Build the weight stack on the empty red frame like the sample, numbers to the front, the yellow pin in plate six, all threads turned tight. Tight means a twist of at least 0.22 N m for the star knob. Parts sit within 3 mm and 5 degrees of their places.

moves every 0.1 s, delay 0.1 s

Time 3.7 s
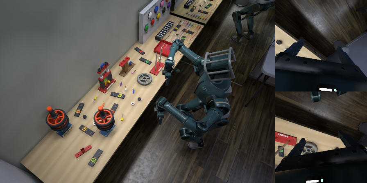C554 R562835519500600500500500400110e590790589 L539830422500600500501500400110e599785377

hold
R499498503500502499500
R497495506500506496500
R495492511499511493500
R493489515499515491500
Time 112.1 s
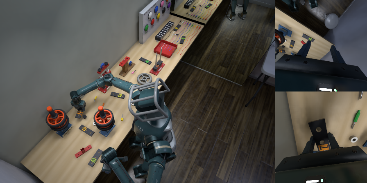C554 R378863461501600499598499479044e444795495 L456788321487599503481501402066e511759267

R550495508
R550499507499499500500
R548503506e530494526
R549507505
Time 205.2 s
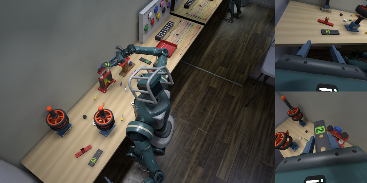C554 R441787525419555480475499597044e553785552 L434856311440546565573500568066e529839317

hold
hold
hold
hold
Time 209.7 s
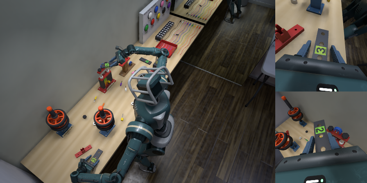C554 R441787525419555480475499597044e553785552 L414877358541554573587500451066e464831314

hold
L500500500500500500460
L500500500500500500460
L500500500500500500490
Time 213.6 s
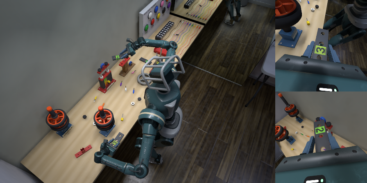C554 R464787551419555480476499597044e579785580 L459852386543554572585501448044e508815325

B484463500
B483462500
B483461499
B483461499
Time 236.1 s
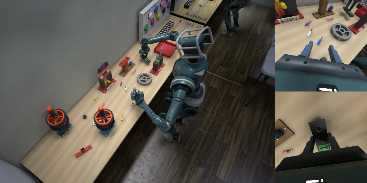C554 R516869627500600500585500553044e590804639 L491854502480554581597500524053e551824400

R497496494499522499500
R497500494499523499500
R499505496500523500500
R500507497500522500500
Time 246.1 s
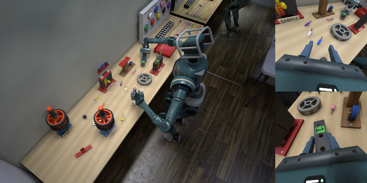C554 R515869621485555418402501519044e588815634 L491854502480554581597500524053e551824400

R508453495
R510449493499501500500
R511447492499502500500
R512447492499504500500
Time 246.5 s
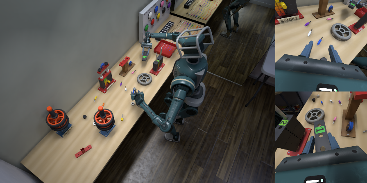C554 R519847619483555418402501521044e600806642 L491854502480554581597500524053e551824400

R513448491499505501500
R515448489499506501500
R517450489499507500500
R520452488499507500500
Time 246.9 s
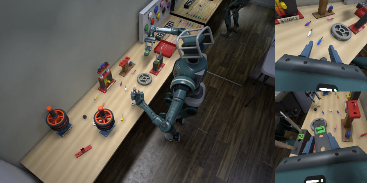C554 R524828615476555420404501529044e610800645 L491854502480554582597500524053e551824400

R523454486499507500500
R527457485499507501500
R532462483499507501500
R537471481499507500500
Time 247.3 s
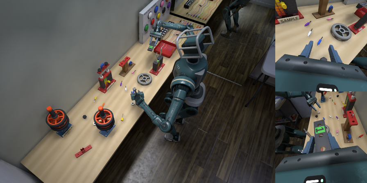C554 R537806608465554424409500542044e630790646 L492854502480554582597500524053e551824400

R541480480499507500500
R544493480499506500500e555481482
R544503480500506500500e554484476
R538508483500505501500e547487474
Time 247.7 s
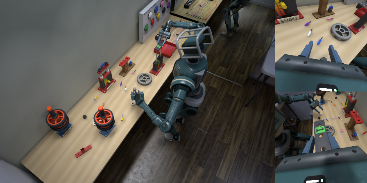C554 R556802599457555428414500551044e654782638 L492854502480554582597500524053e551824400

R531509487499504501500e538489475
R522508492499502500500e526492481
R514505495500501500500
R507502497
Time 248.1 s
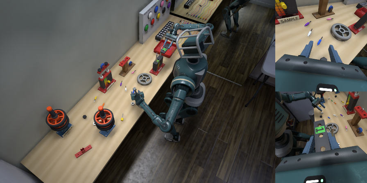C554 R566805595454554430416500555044e667779630 L492854502480554581597500524053e551824400

hold
hold
hold
hold
R499499501
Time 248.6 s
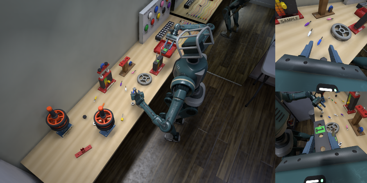C554 R567806594454554430416500555044e667778629 L492854502480554581597500524053e551824400

R491500503
R482501506
R475502508499500500500
R471502509499500501500
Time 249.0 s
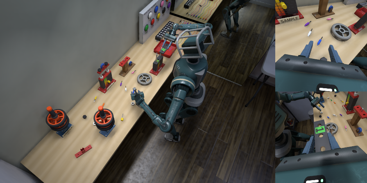C554 R562807596454554430416500555044e663779632 L492854502480554581597500524053e551824400

R474504508
R480508506499501501500
R489513503
R496517501
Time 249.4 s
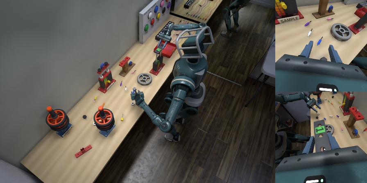C554 R551811599454553429416500555044e652783639 L491854502480554581597500524053e551824400

R500516500
R501514500
R500514500
R500518500
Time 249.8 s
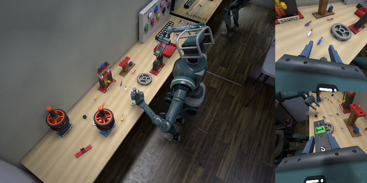C554 R551818599453553429417500555044e652783639 L492854502480554581597500524053e551824400

R500527501
R500535501
R499537501
R499535500
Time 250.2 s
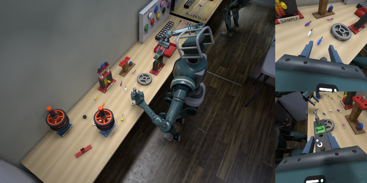C554 R551833599454553429416500555044e649784641 L492854502480554581597500524053e551824400

R500526500
R500517501499500501500
R500511500
R501508500
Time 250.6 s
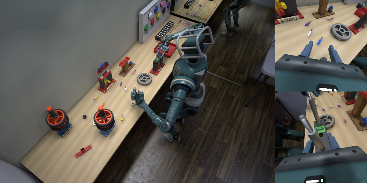C554 R551842599454552428416500554044e647785642 L492854502480554581597500524053e551824400

R501504500500500500500
hold
hold
R500499500500500500518
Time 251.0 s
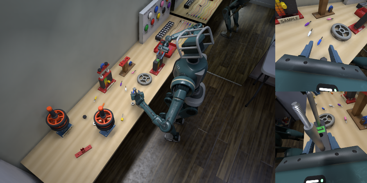C554 R551844599454553429416500555044e646786642 L492854502480554581597500524053e551824400

R500499500500500500522
hold
hold
hold
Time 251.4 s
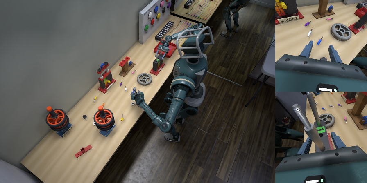C554 R551843599454553429416500555066e646786642 L492854502480554581597500524053e551824400

R501499501
R504495505
R507489510
R510485514
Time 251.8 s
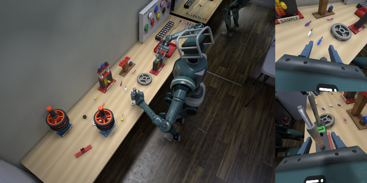C554 R553842601454553429416500555066e647785641 L492854502480554581597500524053e551824400

R512482517
R513478520503498498500
R515475524506496497500
R517473532508494495500
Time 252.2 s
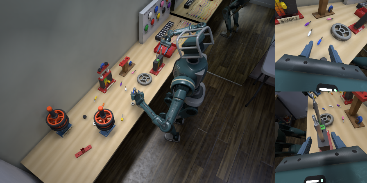C554 R559831610457557430415500552066e654780638 L492854502480554582597500524053e551824400

R518473539509492494500
R515474544509492495500
R512477544509492496500
R507479539507493496500
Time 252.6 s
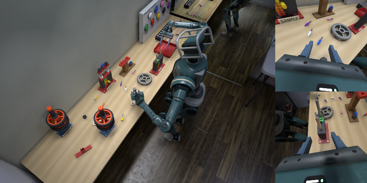C554 R565820629469569434409500542066e653781639 L492854502480554582597500524053e551824400

R503481532505495497500
R500485523503497499500
R499490513502498499500
R499495506
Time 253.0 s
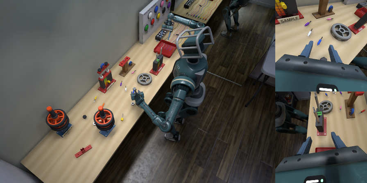C554 R566813640475573437407500537066e647784642 L492854502480554581597500524053e551824400

hold
hold
hold
B502502495
B507508482
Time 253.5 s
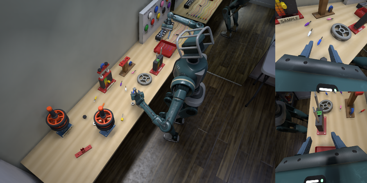C554 R566813640475574437407501537066e646784642 L491854502480554582597500524053e550824400

B514517464
B521524450
B524526444
B523525445
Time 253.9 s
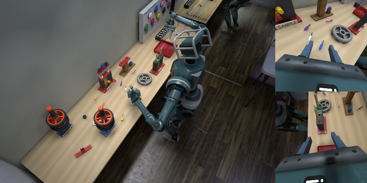C554 R571812640469573440411501546066e651784634 L484854510488554583599500514053e533824402

B519522453
B513515467
B506506485
hold
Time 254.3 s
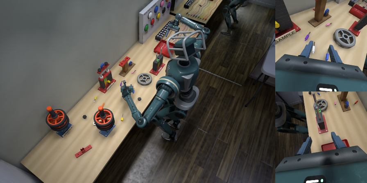C554 R579812638461574445419501559066e657784620 L473854523501554584600500499053e505824409

hold
hold
hold
hold
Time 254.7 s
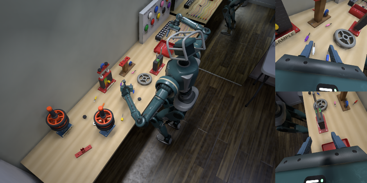C554 R579813639461574445419501559066e657784621 L473854523500554584600500499053e506824409

hold
R497491501
R493481501
R488471502
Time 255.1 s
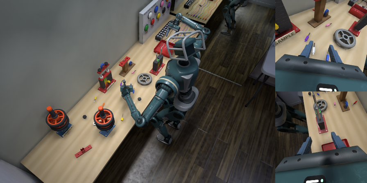C554 R578809639461574445419501559066e655785622 L473854523500554584600500499053e506824409

R484462503
R482453503
R481451503
R483458502e465493514 Le500500500
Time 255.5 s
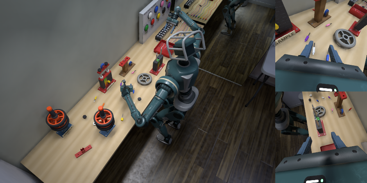C554 R571792640461573445419501559066e646788627 L473854523500554584600500499053e506824409

R486468501499500501500e479481506
R488470501e487475502
R487470501498499501500e487472500
R483464501497499502500e481467500
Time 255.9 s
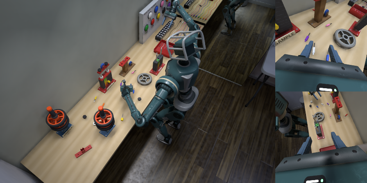C554 R563775641460572443419501558066e632778631 L473854523500554584600500499053e506824409

R480457501497500503500e479460497
R476455499496500504500e476456493
R473455496496500504500e472454489
R466467491496500503500e472464489
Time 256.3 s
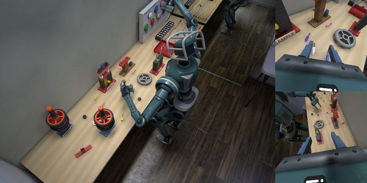C554 R553756640457567439418501558066e621759628 L473854523500554584600500499053e506824409

R457484483496500503500e475481494
R455507479496499503500e486500500
R458526476495499503500
R462536476495500503500
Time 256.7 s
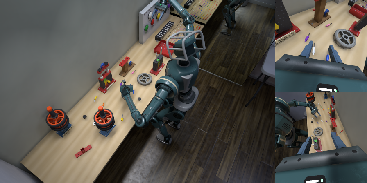C554 R534756631455561434418501557066e614756628 L473854523500554584600500499053e506824409

R465540477496500503500
R466541477497500503500
R465542478497500503500
R465542478497499502500e487511503
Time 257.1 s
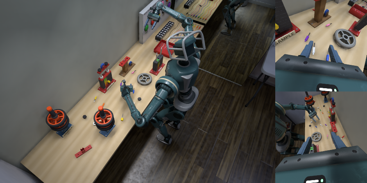C554 R519774621453555431417500556066e612764630 L473854523500554584600500499053e506824409

R464542478498499501500
R464540478498500501500
R464539479
R463539480499500501500
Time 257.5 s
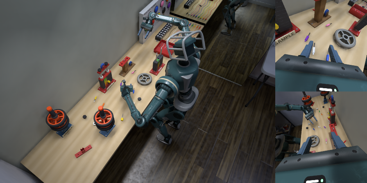C554 R505790612453553429417501555066e605767631 L473854523500554584600500499053e506824409

R461539479
R462537479e466512494
R461537479501499500500e462512490
R460536480e459516487
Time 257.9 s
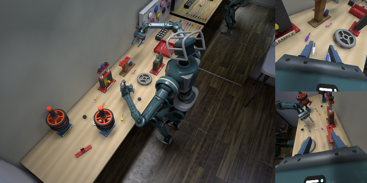C554 R486809601454552428416501554066e586774628 L473854523500554584600500499053e506824409

R459536480e459520484
R464532482e462517482
R468527484e465516481
R474520488
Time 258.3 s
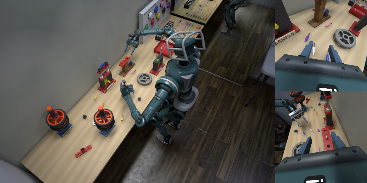C554 R470823593455553428416501554066e569782620 L473854523500554584600500499053e506824409

R482515492
R490509496
R496503498
hold
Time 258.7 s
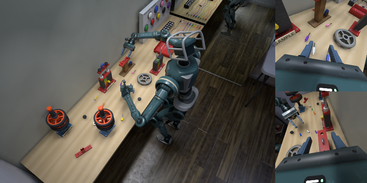C554 R465828590454553428416500554066e563786615 L473854523500554584600500499053e506824409

hold
R500501501
R500507501
R501515500
R501522500
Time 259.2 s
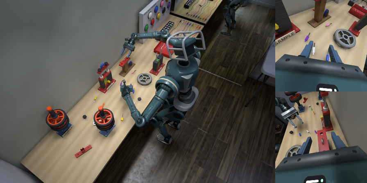C554 R465830590454553429416500554066e563788615 L473854523500554584600500499053e506824409

R501526501
R500524500
R500519500
R500513500
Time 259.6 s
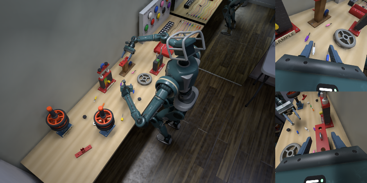C554 R465839590454553428416500554066e562792615 L473854523500554584600500499053e506824409

R500509501
R500505500
hold
hold
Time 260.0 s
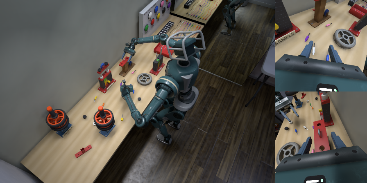C554 R466844590454553429416500554066e562795614 L473854523500554584600500499053e506824409

hold
R500500500500500500463
hold
hold
R500501500500500500460
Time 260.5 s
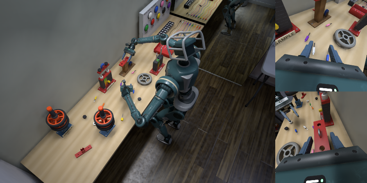C554 R466844590454553429416500554050e562795614 L473854523500554584600500499053e506824409

R500501501500500500460
R500501501500500500490
R500501501500501500490
R500499501500501500490
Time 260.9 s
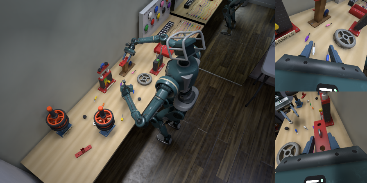C554 R466844590454553428416500554044e562795614 L473854523500554584600500499053e506824409

R500493501
R500484500
R500474500
R500470499
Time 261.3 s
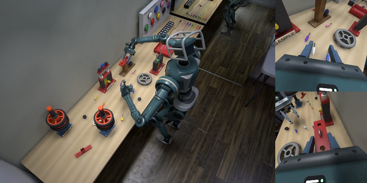C554 R466842590454554429416501555044e563793615 L473854523501554584600500499053e506824409

R500468500
R501469500
R501471500e502483502
R501472500499499501500e500484500
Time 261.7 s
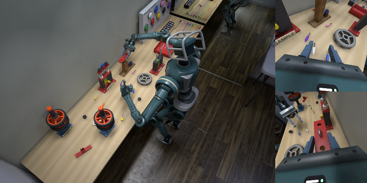C554 R466828590454553429416500555044e564785616 L473854523500554584600500499053e506824409

R501472499
R500472499
R500471500
R502472500
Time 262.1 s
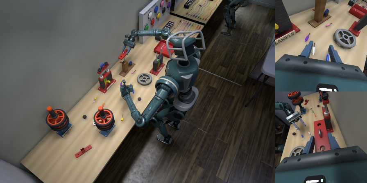C554 R465818590454553429416500554044e565780616 L473854523500554584600500499053e506824409

R506473498
R513474496
R525479493
R537484491e539482520
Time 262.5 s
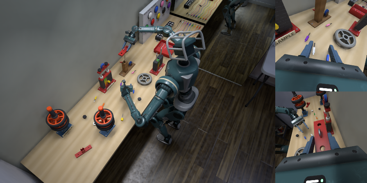C554 R469805589454553429416500554044e572772620 L473854523500554584600500499053e506824409

R544486489
R547488489
R547491489
R547492489
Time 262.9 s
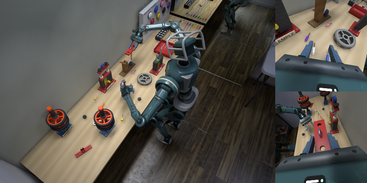C554 R488800585454553429416500555044e592767628 L473854523501554584600500499053e506824409

R548493489
R548494490e545498506
R547495492e544499503
R548495492
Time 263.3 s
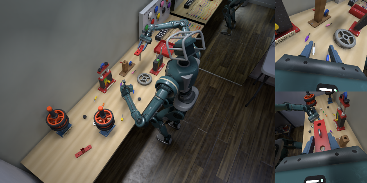C554 R509798580454553429416500554044e612766631 L473854523500554584600500499053e506824409

R547497493500500500500
R547498495
R548499497
R548500499
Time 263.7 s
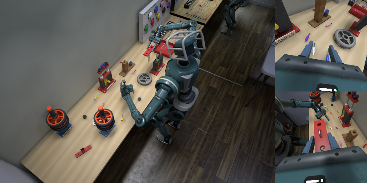C554 R530797578454553429416500555044e633772630 L473854523501554584600500499053e506824409

R548502504
R546504509
R543507516
R538509522
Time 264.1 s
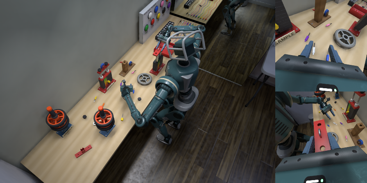C554 R551798580454553429416500554044e652786624 L473854523501554584600500499053e506824409

R531510525
R524509524e517521486
R517506519e509516491
R511503513
